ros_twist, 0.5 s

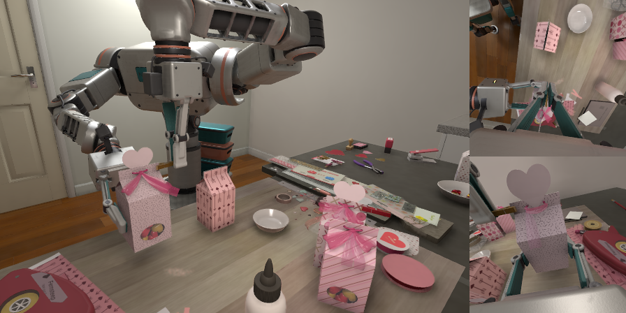R 689 342 857, 42 84 -36, 89 -45 0, 72. L 621 379 956, 0 0 -100, 46 89 0, 3. Camera 1026 664 1133, -87 -35 -33, -38 92 3

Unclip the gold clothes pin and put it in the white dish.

right_twist: {linear: {x: -0.001, y: 0.000, z: 0.000}, angular: {x: 0.00, y: 0.00, z: 0.00}}
right_gripper: {position: 0.071}
left_twist: {linear: {x: -0.111, y: 0.086, z: -0.025}, angular: {x: -0.01, y: -0.04, z: 0.00}}
left_gripper: {position: 0.000}
